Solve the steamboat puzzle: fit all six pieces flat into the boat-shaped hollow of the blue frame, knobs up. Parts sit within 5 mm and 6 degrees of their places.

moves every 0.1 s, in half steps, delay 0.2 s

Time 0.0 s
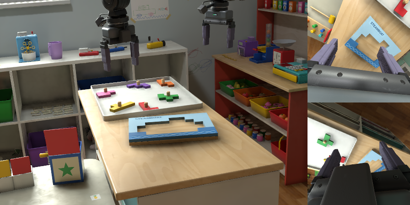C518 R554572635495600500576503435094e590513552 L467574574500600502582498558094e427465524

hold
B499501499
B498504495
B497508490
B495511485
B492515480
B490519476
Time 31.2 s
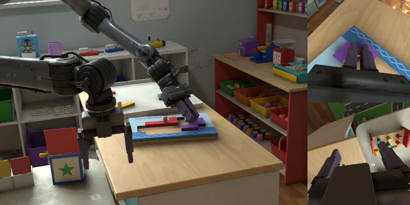C518 R464609472503600504401503486094e377550501 L524617562548559435419500441014e438541650

L500506500
L500504500
hold
hold
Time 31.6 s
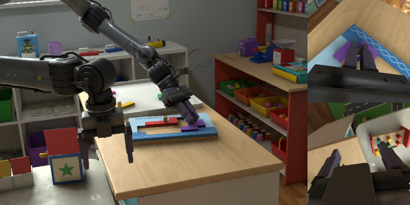C518 R464609472503600504401503486094e377550501 L524618562547559435419500441014e438542649

L502504500
L502506498
L502506498
L502504498500500500510
L502502498500500500507
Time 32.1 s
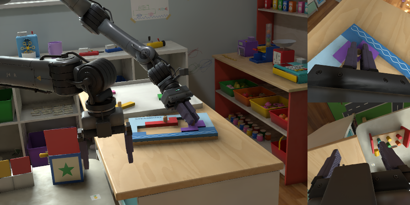C518 R464609472503600504401503486094e377550501 L524619562547559435419500441014e438542648

hold
hold
hold
hold
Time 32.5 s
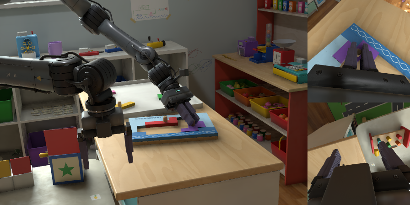C518 R464609472503600504401503486094e377550501 L524619562547559435419500441017e438542648

hold
hold
L500482500e494500509
L500466500
L501460504
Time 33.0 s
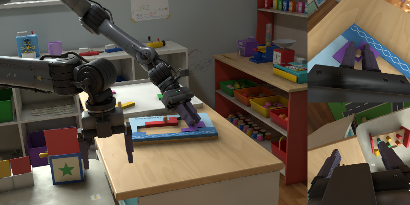C518 R464609472503600504401503486094e377550501 L524620562547559435419500441021e438542648

L500460510500500500515
L494468527500498500500
L491480549500496500500
L486488573502496500500
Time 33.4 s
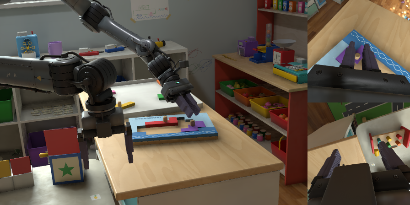C518 R464609472503600504401503486094e377550501 L524611562548559435419500441021e438540653

L484492591502494502500
L483494601502494502500
L481496602500494500500
L481496602500492500500
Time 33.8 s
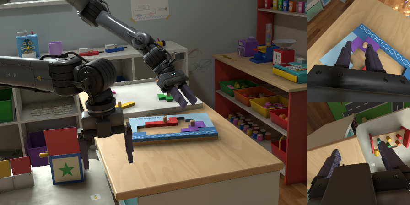C518 R464609472503600504401503486094e377550501 L521608577550560437421500438036e434535666

L481496602502492502500
L483496605502492502500
L481498604502494500500
L481500604502494500500
